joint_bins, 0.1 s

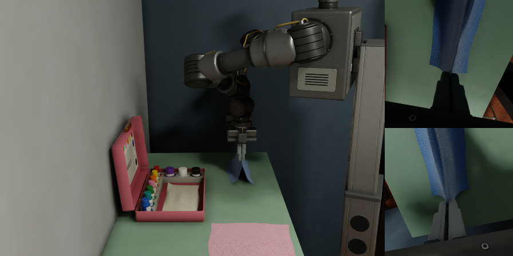R joints 80 23 -119 107 -60 -18 59, 418 -180 105, 0 1 -100, 92 38 0, 2. L joints 76 -3 -117 105 -68 -21 131, 340 17 105, 0 0 -100, -92 -39 0, 2. Torso joints 939. Camera -163 1530 723, 41 -86 -30, -91 -42 -2

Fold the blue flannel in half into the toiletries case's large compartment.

131 129 129 132 125 130 131 1 131 128 131 132 125 131 132 3 128
